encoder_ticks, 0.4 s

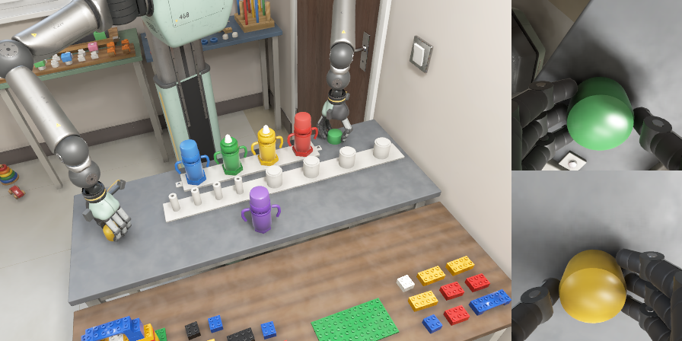R joints 84 77 -121 89 -53 -1 75, 399 -548 26, 0 1 -100, 89 45 0, 52, tips 0 -39 145, 23 25 147, 0 31 148, -23 26 147. L joints 86 39 -122 91 -56 -4 -24, 516 266 26, 0 1 -100, 97 25 0, 52, tips 0 38 145, 23 -25 146, 0 -32 147, -23 -25 147. Torso joints 818. Base. Camera 1301 -601 933, -62 40 -68, 60 80 -7
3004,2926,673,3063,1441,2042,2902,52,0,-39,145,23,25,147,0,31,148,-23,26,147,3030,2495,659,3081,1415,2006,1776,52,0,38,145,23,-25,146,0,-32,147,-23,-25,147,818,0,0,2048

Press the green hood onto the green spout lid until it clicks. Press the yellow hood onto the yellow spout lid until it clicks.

3005,2927,673,3063,1441,2042,2902,29,0,10,122,23,1,137,0,-1,136,-23,0,137,3039,2501,661,3091,1407,2008,1779,29,0,-11,122,23,1,136,0,2,136,-23,0,137,818,0,0,2048
